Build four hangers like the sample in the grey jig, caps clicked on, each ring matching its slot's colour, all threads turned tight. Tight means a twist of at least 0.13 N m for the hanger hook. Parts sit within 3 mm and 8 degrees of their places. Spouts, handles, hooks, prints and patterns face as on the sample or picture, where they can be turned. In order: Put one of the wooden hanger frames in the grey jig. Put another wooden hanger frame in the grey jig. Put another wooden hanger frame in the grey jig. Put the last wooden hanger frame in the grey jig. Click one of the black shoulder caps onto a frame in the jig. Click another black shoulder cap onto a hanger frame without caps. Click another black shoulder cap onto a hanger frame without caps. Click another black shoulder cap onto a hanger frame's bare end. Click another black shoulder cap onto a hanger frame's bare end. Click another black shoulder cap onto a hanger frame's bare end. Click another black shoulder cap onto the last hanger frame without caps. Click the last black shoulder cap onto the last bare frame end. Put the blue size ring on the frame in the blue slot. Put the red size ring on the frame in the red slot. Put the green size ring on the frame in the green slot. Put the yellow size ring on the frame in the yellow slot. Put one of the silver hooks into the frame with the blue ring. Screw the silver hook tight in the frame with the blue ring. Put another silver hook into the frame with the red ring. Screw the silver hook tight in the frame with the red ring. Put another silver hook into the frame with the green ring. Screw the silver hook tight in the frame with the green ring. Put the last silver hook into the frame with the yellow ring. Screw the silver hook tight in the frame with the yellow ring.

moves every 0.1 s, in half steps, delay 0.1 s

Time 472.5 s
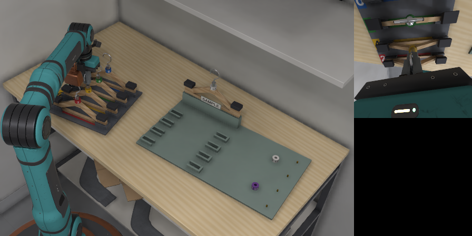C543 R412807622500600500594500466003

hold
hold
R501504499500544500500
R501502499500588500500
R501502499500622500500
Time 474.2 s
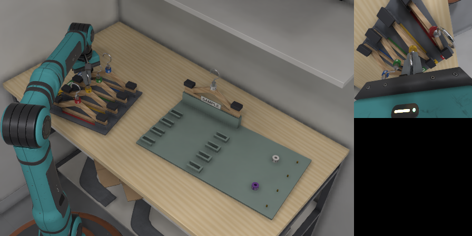C543 R412807622500600500410500455003

R500502497501640499500
R500502497501640499500
R500502497500640500500
R500502497500640500500
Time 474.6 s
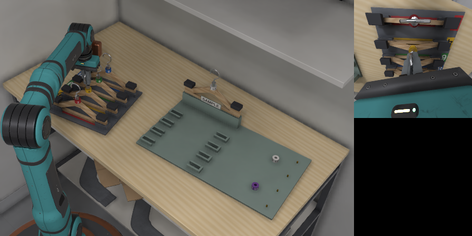C543 R412807622500600500405500532003

R500502497500640500500
R500502497500638500500
R500502497500638500500
R500502497500638500500
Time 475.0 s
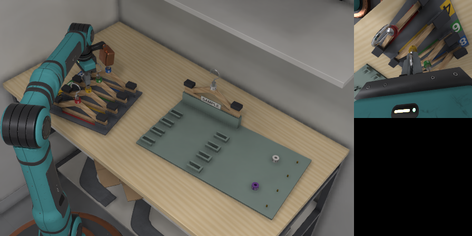C543 R412807622500600500456500590003

R500502497500640500500
R501502499500640500500
R501502499500640500500
R501502499500640500500
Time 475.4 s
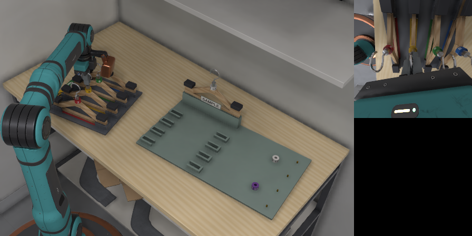C543 R412807622500600500532500595003

R501502499500640500500
R500502497500640500500
R500502497500632500540
R500502497500596500540
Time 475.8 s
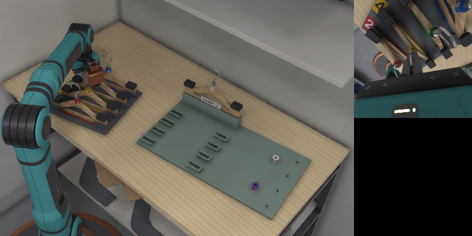C543 R412807622500600500590500544003

R501500499500552500540
R499498499500520500521
hold
hold
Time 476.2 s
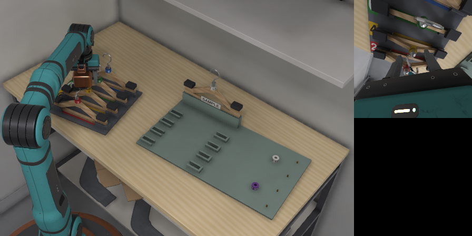C543 R412808622500600500600500504056

R500496497500492500500
R500496497500456500500
R500496497500414500500
R500496497500382500500
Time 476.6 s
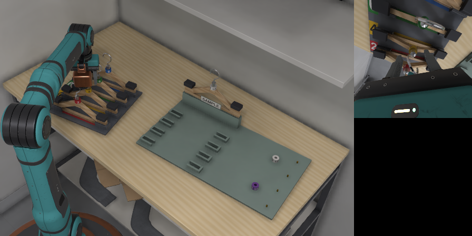C543 R412808622500600500600500510056

R500496497500366500500
R500496497500362500500
R500496497500362500500
R501498499500362500500
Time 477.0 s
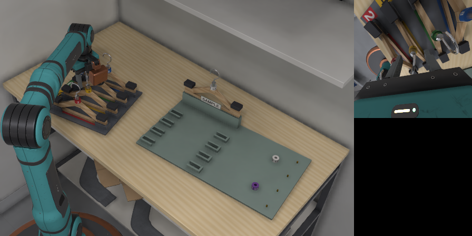C543 R412807622500600500569500572056

R501498499500362500500
R500498497501362499500
R500498497501362499500
R500498497500360500500
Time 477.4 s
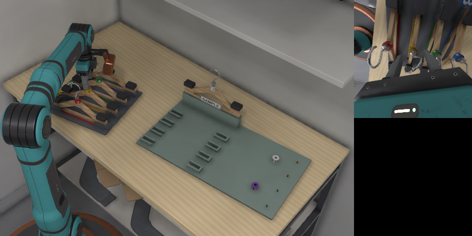C543 R412808622500600500498500600056

R499498499500360500500
R499498499500360500500
R500496497501362501500
R500496497500362500500
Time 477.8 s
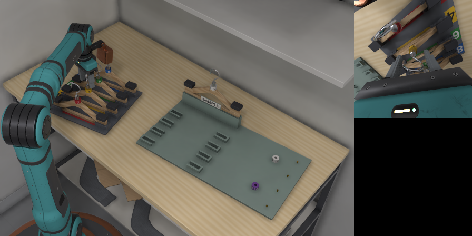C543 R412808622500600500427500569056

R501498499500362500500
R499498499500362500500
R500498497500362500500
R500498497500362500500
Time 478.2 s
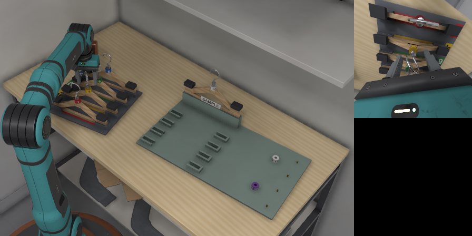C543 R412807622500600500400500497056

R500498497500362500500
R501498499500360500500
R501498499500360500500
R501498499500362500500
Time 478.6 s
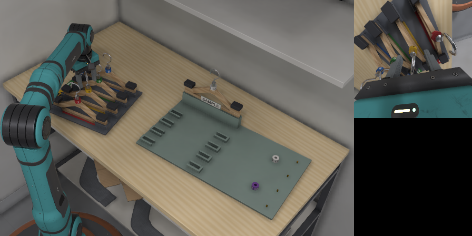C543 R412807622501600500432501427056

R499498499499362501500
R499498499499362501500
R499498499500362500500
R500498497500362500500
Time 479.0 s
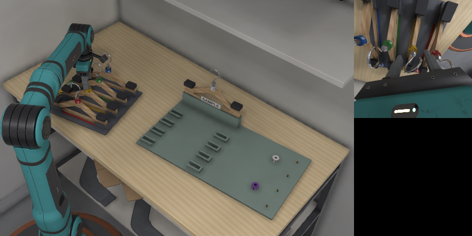C543 R412808622500600500505500400056

R500496497500362500500
R500498497499360499500
R500498500500368500500
R499498499500404500500
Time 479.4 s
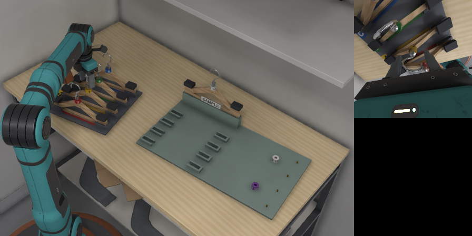C543 R412807622500600500574500433056

hold
R500498497
R500498497500496500460
R500498497500500500460
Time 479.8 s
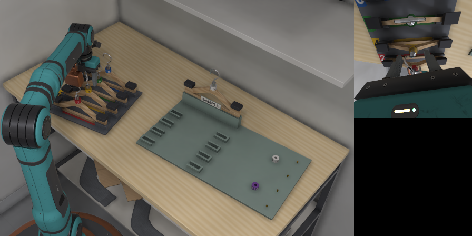C543 R412807622500600500595500469056

R500498497500500500460
R500498497501500499478
hold
hold
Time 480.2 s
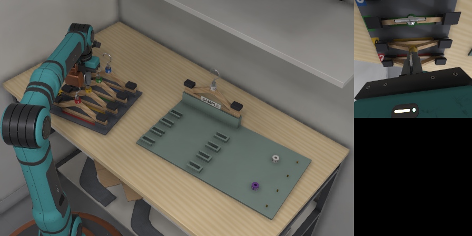C543 R412808622500600500595500469004

R501498499500500500500
hold
hold
hold
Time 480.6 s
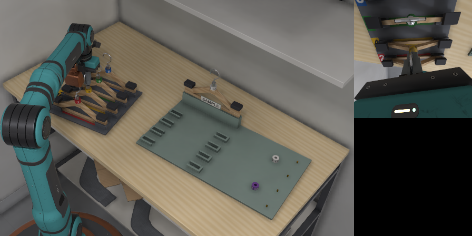C543 R412808622500600500595500469003

hold
R500498497500544500500
R500500497500588500500
R500500497500622500500
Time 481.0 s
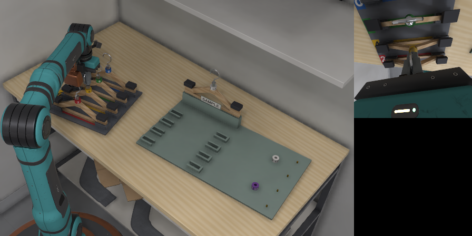C543 R412808622500600500591500458003

R500500497500634500500
R500500497500636500500
R500500497500638500500
R500500497500638500500
